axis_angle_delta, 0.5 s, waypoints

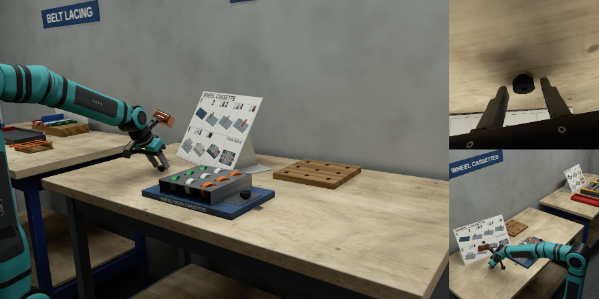R 594 317 26, 48 22 -85, -41 91 0, 48. Camera 89 -1094 420, 47 85 -23, 87 -49 -4

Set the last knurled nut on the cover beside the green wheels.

position: 0.0 0.1 -0.8; rotation: 0.57 -0.55 -0.62 0.3; gripper: 0.8
